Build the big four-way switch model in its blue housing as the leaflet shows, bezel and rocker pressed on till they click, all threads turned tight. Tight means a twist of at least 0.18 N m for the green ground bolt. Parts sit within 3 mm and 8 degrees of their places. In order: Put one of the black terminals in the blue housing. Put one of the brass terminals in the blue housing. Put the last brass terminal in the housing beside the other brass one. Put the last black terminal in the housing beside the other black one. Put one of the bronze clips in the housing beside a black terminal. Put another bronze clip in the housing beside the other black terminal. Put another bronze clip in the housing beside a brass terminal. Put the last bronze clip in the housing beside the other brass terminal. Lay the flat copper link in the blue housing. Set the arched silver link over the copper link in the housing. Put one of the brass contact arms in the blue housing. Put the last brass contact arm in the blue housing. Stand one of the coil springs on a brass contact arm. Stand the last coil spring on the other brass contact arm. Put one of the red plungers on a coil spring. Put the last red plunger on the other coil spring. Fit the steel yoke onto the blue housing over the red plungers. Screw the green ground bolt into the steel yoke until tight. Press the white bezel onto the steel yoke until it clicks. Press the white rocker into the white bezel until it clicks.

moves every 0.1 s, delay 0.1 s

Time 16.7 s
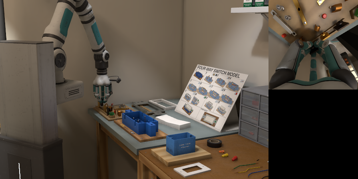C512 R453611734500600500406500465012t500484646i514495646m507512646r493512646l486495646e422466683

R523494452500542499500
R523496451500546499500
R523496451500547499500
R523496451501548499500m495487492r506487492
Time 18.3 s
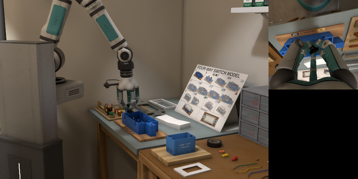C512 R492603652506600503571494570012t500484646i514495646m507511646r492511646l486495646e425460650

R519500461500523500500
R511508477500511500500
R505510490
R502506497i484504491m497487493r504487492l515504491
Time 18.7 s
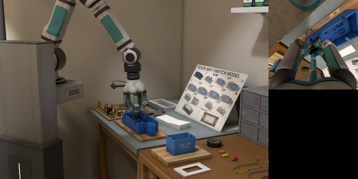C512 R499604635506600503591493540012t500484646i514495646m507511646r492511646l486495646e433463644

R500501500
hold
hold
hold
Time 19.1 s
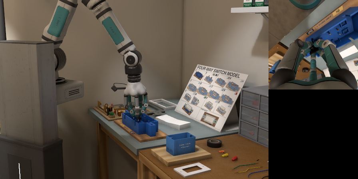C512 R500605635506600503591493540012t500484646i514495646m508511646r492511646l486495646e433463644

hold
R499499501t500512494m498487494r503487494
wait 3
Rt500512493i503499500m499492496r502492496l497499500
hold
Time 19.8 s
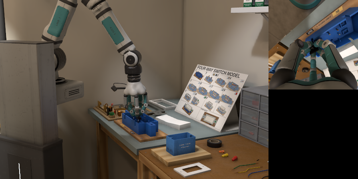C512 R500605635506600503591493540013t500484647i515495647m508511646r492511646l486495646e433463645

Ri506498503l494498503
Ri507498503l494498503
Ri507498503m498491496l494498503
Ri507498502r502493496l493498502
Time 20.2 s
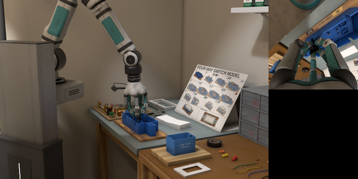C512 R500605635506600503591493540013t500484646i521493649m508511646r492511646l480493648e433463645

Ri507498502l493498502
Ri507498502r502492496l493498502
Ri507498502l493498502
Ri507498502l493498502
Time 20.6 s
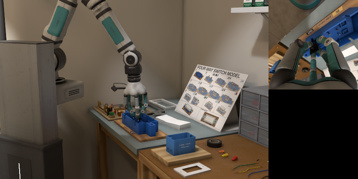C512 R500605635506600503591493540013t500484646i529491651m508512647r492512646l472490651e433463645

Ri507498501l493498501
hold
R499500500
R498502501
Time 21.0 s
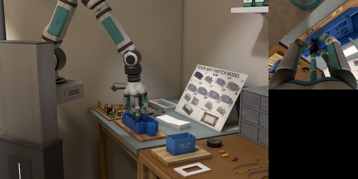C512 R500605635507600503591493540013t500484646i536488653m508512647r492512646l465488652e433463645

R497504501501500500500
R498507501
R498509500
R497510499
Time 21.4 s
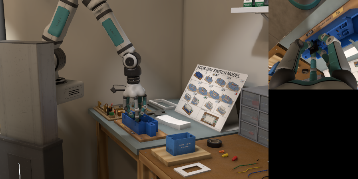C512 R499608636506600504591493540013t500484646i537488653m508512647r492512646l465488652e435463644

R497510498
R498509499
R499508500
R499509500
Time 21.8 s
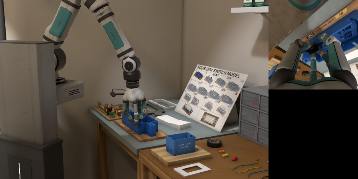C512 R498612635507600504591493540013t500484646i537488653m508512647r492512646l465488652e438465643

R499510500
R499510500
R499509500500500501500
hold
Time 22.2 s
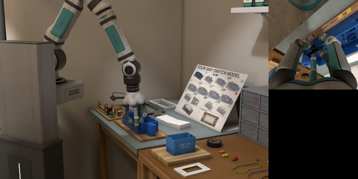C512 R498617635506600504591493540013t500485646i537488653m508512647r492512647l465488652e442467643

hold
hold
hold
hold
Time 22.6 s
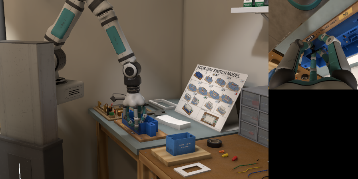C512 R498617635506600504591493540013t500485646i537488653m508512647r492512647l465488652e443467642

R498499500
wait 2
Rt500496499i507497501m502502500r498502500l493498501
hold
Ri507497501m502502500r498502500l493497501
Rt500496500i507498501m503502500r498502500l493497501
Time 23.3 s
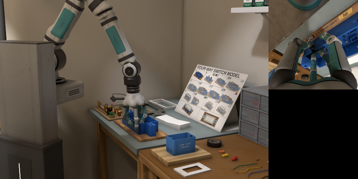C512 R498617635506600504591493540019t500482645i542486654m509515647r491515647l459486653e443467642

Rt500495501i507498501m503502500r498502500l493497501
Ri507498500r498502500l493498500
Ri507498500m501502500l493498500
Ri507498500m501501500l493498500
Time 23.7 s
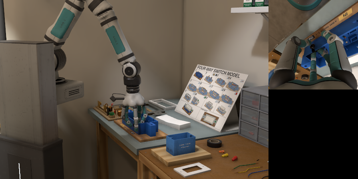C512 R498617635506600504591493540026t500477646i549484654m512517647r489517647l452484654e443467642

Rt500499501i507498500r499501500l493498500
Ri507498500r499501500l493498500
Rt500501500i507498500l493498500
Rt500501499i507498499l493498499
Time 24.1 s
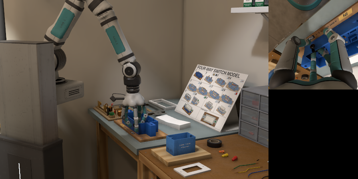C512 R498617635506600504591493540028t500476647i558481654m512517647r488518647l444481654e443467642

R499498500t500500499i507498499r499500500l493498499
R499490500t500499501i507498499l493498499
R499481500i507498499l493498499
R500477500i507498499l493498499
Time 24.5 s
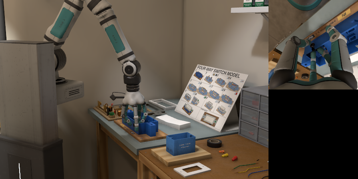C512 R498614635506600504591493540029t500476646i566479654m512517647r487518647l436479653e441467643

R500478500i507498499l493498499
R500486500i507498498m501501499l493498498
Ri507498498l493498498
R500500500500500501500i506498498l493498498
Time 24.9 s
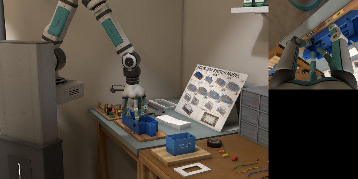C512 R498607635506600504591493540029t500476647i574476652m513518647r487518647l428476651e434463644

R500500500i507498498l493498498
Ri506498498l493498498
R498499502t500503500i506498496m499499501r501499500l494498497
R495499509i500500496m499499500l499500497
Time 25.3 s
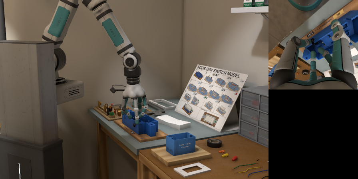C512 R498607635505600504591494540030t500476647i581474650m513518646r487518647l420474649e435463644

R491498519500497500500i496501497l504501498
R485498533500488500500i493502499l508502499
R480498544500477500500i491503499l509503499
R478497549500466499500i490503500l510503500
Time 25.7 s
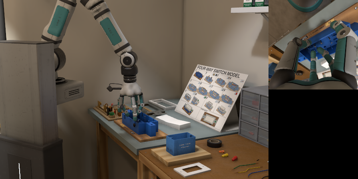C512 R493607646504600504586494551026t500479647i576475647m512517646r488517647l425475647e432462647

R477497549500459499500i489503500l510504500
R477497549501455499500i490503500l510504500
R477497549502454499500i489504500l511504500
R477498549502454499500i489504500l511503500
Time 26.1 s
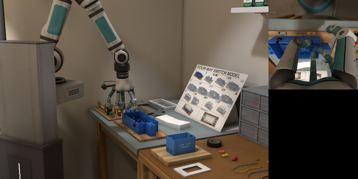C512 R482606670503600506532493594026t500479647i562480647m512517646r488517647l438480647e423459655

R478497549502454499500i489504500l511503500
R477497549502454499500i489504500l511503500
R477497549503454498500i489504500l511504500
R478497550503455498500i488504500l511504500
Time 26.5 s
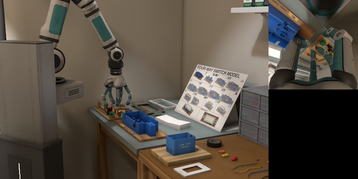C512 R473605689500600508473492596026t500479647i551484647m512517646r488517647l449483647e421459658

R478497550503455498500i488503500l511504500
R478498549504454497500i488503500l512504500
R478497549505454497500i489503500l512504500
R478497549505454497500i489504500l512504500
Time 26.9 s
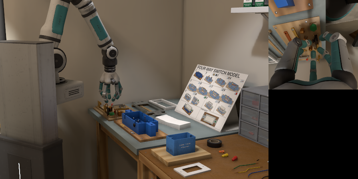C512 R463604710498599511419492557026t500479647i537488647m512517646r488517647l462488647e419459664

R478497549505455497500i489504500l512504500
R478497549505455496500i488504500l512504500
R478497550505456496500t500502498i498501498m499498499r502498498l502501498
R478497549504463496500t500506497i495502497m495493497r504494496l505501497
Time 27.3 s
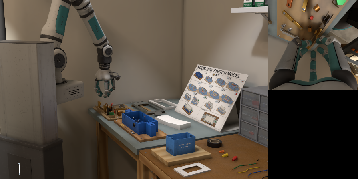C512 R454603732495599514400496493026t500479647i525492647m512517646r488517647l476492647e418461672

R480498545504472497500t500499500i496501500m500500501r499500500l504501500
R486504531503484499500t500498501r498502501l504501501
R493510516
R498508506
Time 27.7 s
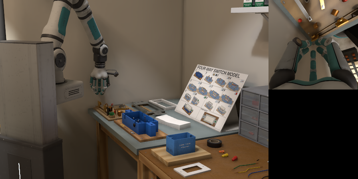C512 R446604748493599515408500460024t500479646i521493647m511516647r488516646l479493646e418464681

R500502501501500500500
hold
hold
hold
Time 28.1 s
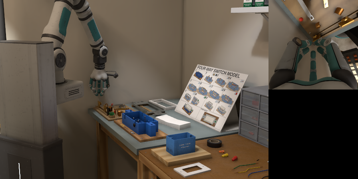C512 R445605750493598516408500460025t500479646i520493647m512517647r488517646l480493646e419465683

hold
R502499498
R502499497
hold
hold
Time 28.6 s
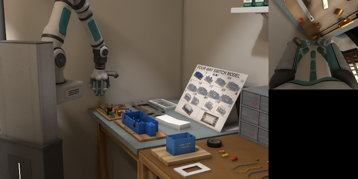C512 R446605749493598516408500460025t500479646i520493647m512517647r487517646l480493646e419465683

hold
R500509498
R501520498
R501527499
R500527499
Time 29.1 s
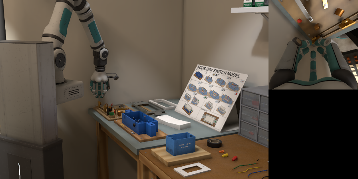C512 R446610749493598516409500460025t500479646i520493647m512517647r487517646l480493646e421466686

R500522499
R500515498
R500507498
R500502498
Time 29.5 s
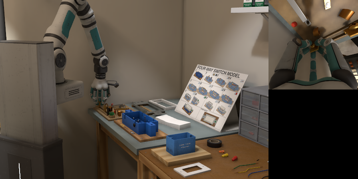C512 R446620749493598516408500460025t500479646i520493647m512517647r487517646l480493646e425471693

hold
hold
Rt500501500i498501500m499498500r501499500l501500500
Rt500504500i495502500m497495500r503497500l504501500
hold
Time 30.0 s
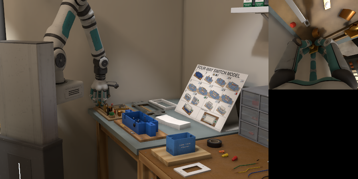C512 R446621749493598516408500460025t500479646i519494647m512516647r488517646l480494646e425471693

Rt500505500i495502499m496495499r503496500l504502500
Rt500505500i494502499m496495499r503496500l505502500
Rt500499500i495502500m499499499r503496500l505502500
Rt500502499i497501499m498496498r501498499l503501499
